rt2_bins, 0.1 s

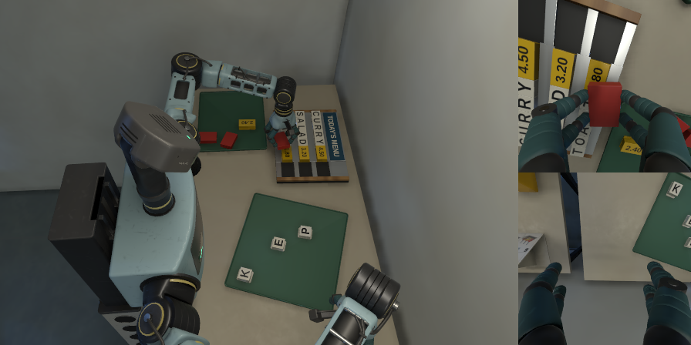R 427 -261 302, 0 0 -100, 0 100 0, 112, tips 19 -66 131, 19 66 131, -19 66 131, -19 -66 131. L 383 465 81, -1 0 -100, -98 -21 1, 38, tips 19 27 130, 19 -27 131, -19 -28 131, -19 27 131. Base. Camera 225 -491 1162, 5 60 -80, 100 -8 0

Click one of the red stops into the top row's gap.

0 128 128 128 128 128 128 0 128 128 128 128 128 128 128 128 128 128 128 128 143 117 128 128 128 121 201 128 128 128 128 128 128 128 128 128 128 128 128 128 128 128
